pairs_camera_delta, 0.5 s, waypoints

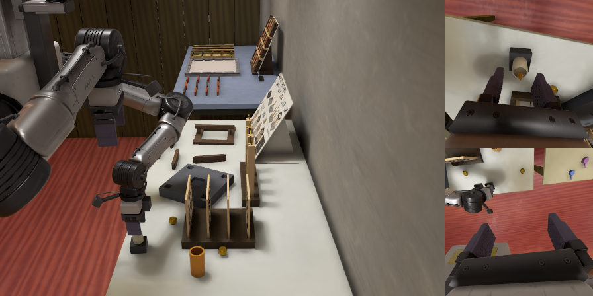R -234 -39 887, 1 89 45, 7 45 -89, 94. L -254 227 1242, 1 89 45, 2 -45 89, 51. Base. Camera 854, -2 -89 -45

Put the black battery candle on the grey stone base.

R: position x=+0 y=+0 z=+0 | L: position x=+0 y=+41 z=+24 rotation rx=+0.0 ry=+0.0 rz=-0.1
